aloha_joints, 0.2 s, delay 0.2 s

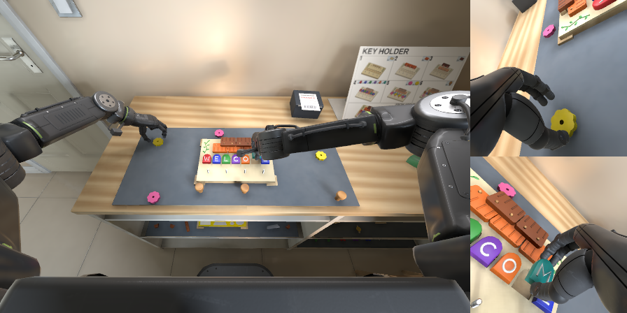R joints 90 33 -114 116 36 -69 99, 505 -72 68, 6 1 -100, 100 4 6, 31, tips 13 16 104, 20 59 105, 5 60 105, -9 35 47, -18 36 43. L joints 80 51 -100 64 128 -50 -66, 594 310 46, -1 0 -100, -49 87 0, 45, tips 13 -11 104, 20 -68 105, 5 -68 106, -8 -34 55, -18 -33 50. Torso joints 722. Base. Head 0 54. Camera 127 2 562, 59 0 -81, 0 -100 0
[1.393, 0.896, -1.747, 1.116, 2.226, -0.876, -1.149, 0.55, 0.013, -0.011, 0.104, 0.020, -0.068, 0.105, 0.005, -0.068, 0.106, -0.008, -0.034, 0.055, -0.018, -0.033, 0.050, 1.575, 0.581, -1.988, 2.020, 0.625, -1.196, 1.724, 0.38, 0.013, 0.016, 0.104, 0.020, 0.059, 0.105, 0.005, 0.060, 0.105, -0.009, 0.035, 0.047, -0.018, 0.036, 0.043, 0.722, 0.000, 0.000, 0.000, 0.001, 0.941]

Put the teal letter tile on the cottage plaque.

[1.372, 0.878, -1.732, 1.067, 2.243, -0.899, -1.207, 0.55, 0.013, -0.011, 0.104, 0.020, -0.068, 0.105, 0.005, -0.068, 0.106, -0.008, -0.034, 0.054, -0.017, -0.033, 0.050, 1.548, 0.544, -2.024, 1.998, 0.592, -1.221, 1.803, 0.20, 0.015, 0.039, 0.098, 0.019, 0.048, 0.102, 0.005, 0.050, 0.101, -0.009, 0.036, 0.047, -0.018, 0.036, 0.043, 0.725, 0.000, 0.000, 0.000, 0.002, 0.941]
